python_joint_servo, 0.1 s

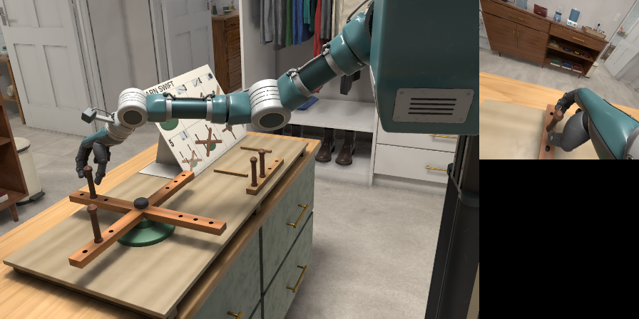R joints 50 13 -37 59 14 -59 60, 761 -101 162, 18 27 -95, 89 -45 4, 42, tips 15 19 124, 23 76 126, 7 75 125, -10 40 66, -21 39 59. Torso joints 683. Base. Camera 169 756 619, 22 -89 -40, -98 -22 -4
arm.servo_j([0.867, 0.229, -0.647, 1.024, 0.243, -1.029, 1.055])
arm.gripper.move(0.042)
arm.move_thumb(0.015, 0.019, 0.124)
arm.move_index(0.023, 0.076, 0.126)
arm.move_middle(0.007, 0.075, 0.125)
arm.move_ring(-0.010, 0.040, 0.066)
arm.move_little(-0.021, 0.039, 0.059)
torso.move(0.683)
base.move(0.000, 0.000, 0.000)

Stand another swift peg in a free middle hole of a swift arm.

arm.servo_j([0.857, 0.297, -0.613, 1.177, 0.283, -1.146, 1.047])
arm.move_index(0.023, 0.076, 0.125)
arm.move_middle(0.007, 0.076, 0.125)
